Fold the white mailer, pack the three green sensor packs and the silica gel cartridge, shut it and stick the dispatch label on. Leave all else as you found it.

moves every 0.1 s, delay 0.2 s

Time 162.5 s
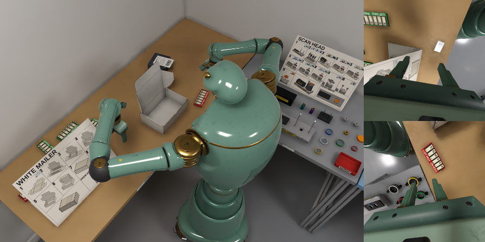C554 R540820549500600500432500574040e612764552 L418810455499600500574501433073e417753381

B494550433
B494552429
B494553428
B494554427
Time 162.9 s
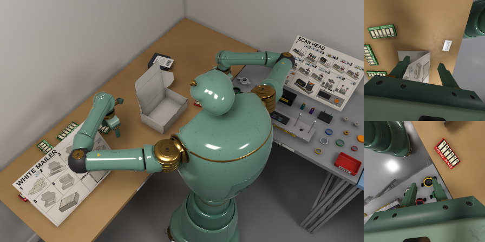C554 R548820533500600500448500585040e620764522 L411810464499600500560501420073e396753392

B494554428
B495553429
B495550433
B495547437
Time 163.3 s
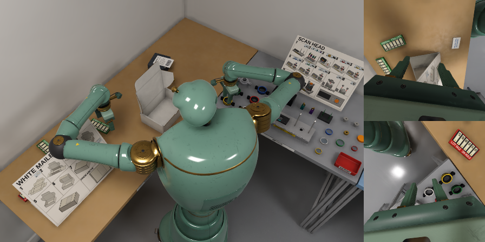C554 R554820514500600500467500594040e622764488 L405810475499600501542501409073e376753408

B495543442
B495538448
B495533456
B496527464
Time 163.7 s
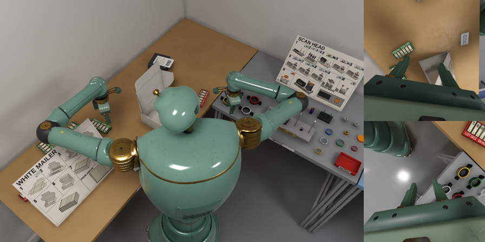C554 R556820498500600500483500599040e618764461 L403810485499600501526501403073e362753423

B497521472
B498514480
B499507490
hold
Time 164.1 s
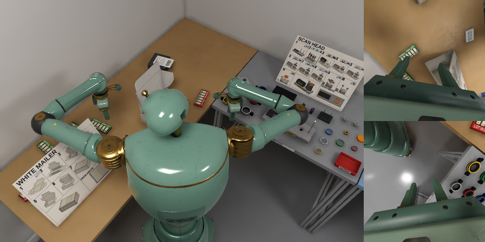C554 R555820490501600500492500600040e614764447 L402810490499600501517501401073e356753432

hold
hold
hold
L491509504500506500500
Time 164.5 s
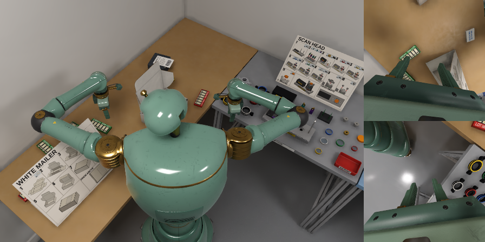C554 R556820489500600500492500600040e614764447 L402810490499600501517501401073e356753433

L483518510500511500500
L478525514500515500500
L475528515500517500500
L474529515501517500500
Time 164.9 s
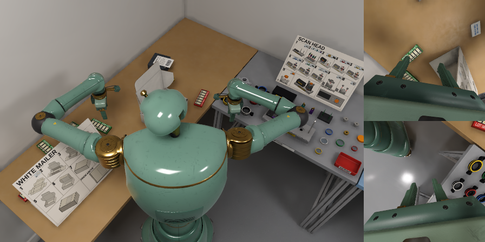C554 R556820489500600500492500600040e614764447 L396816494500600500503500400073e356756433

L474528515501517501500
L474528515501518501500
L474528516501518500500
L474529516501517500500
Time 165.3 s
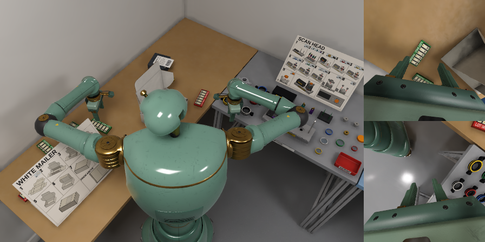C554 R556820489500600500492500600040e614764447 L386828501500600500478500402073e357762434

L475528515501517501500
L477524513501515501500
L482520511501513501500
L489512507
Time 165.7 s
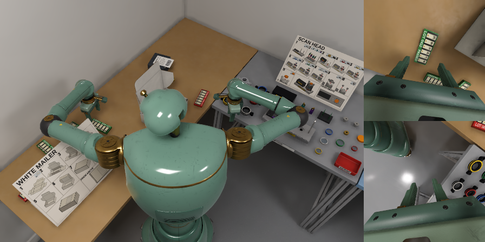C554 R556820489500600500492500600040e614764447 L376840507500600500455500411073e359768438

L496504502501503500500
hold
hold
hold
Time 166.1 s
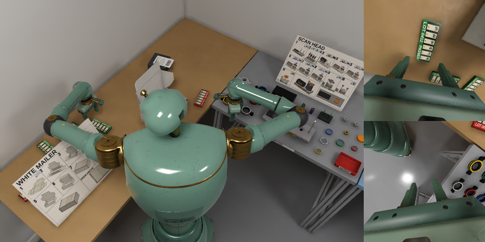C554 R556820489500600500492500600040e614764447 L374843509500600501449501414073e360769439

hold
L500499501
hold
L500499501
hold
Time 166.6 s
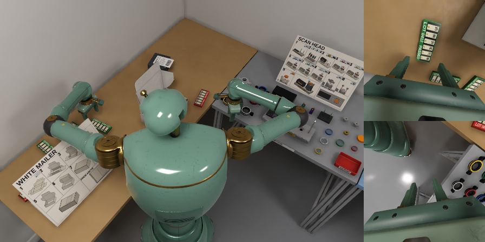C554 R556820489500600500492500600040e614764447 L374843509500600501449501414073e360769439

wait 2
Le500494502
L501500500e500488504
Le501484507
Le501483506
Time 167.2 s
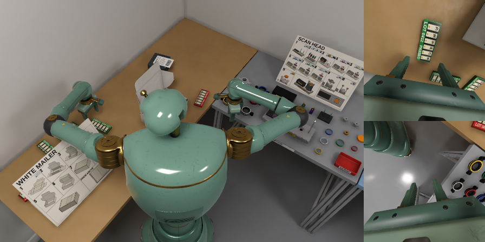C554 R556820489500600500492500600040e614764447 L373843510499600501449501414073e361767440

L501499500e502482507
Le503482508
L501499500e503483506
L501499500e504484507
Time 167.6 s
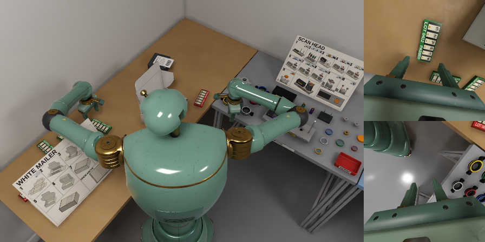C554 R556820489500600500492500600040e614764447 L374843510499600501449500414073e361760443

Le506483510
Le506483508
hold
hold
